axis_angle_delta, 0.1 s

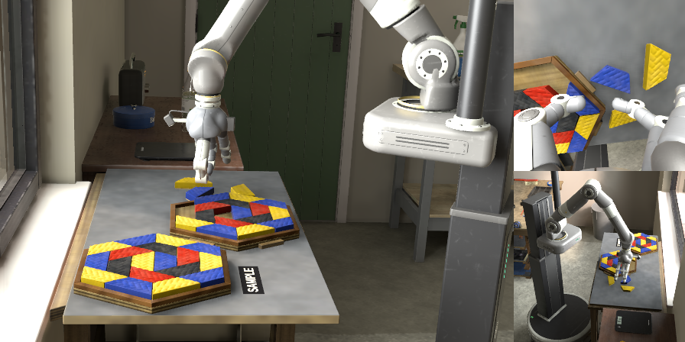R 535 156 912, 0 -2 -100, 27 -96 2, 42, tips 0 -34 158, 30 124 157, 0 31 160, -30 125 157. Base. Camera -270 1809 1465, 36 -89 -28, -92 -39 5

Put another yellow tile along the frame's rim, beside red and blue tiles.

position: 3.5 -4.1 -0.1; rotation: 0.00 0.00 1.00 4.0; gripper: 4.2; thumb: 0.0 0.0 0.0; index: 0.0 0.0 0.0; middle: 0.0 0.0 0.0; ring: 0.0 -0.1 0.0
base: 0.0 0.0 0.0
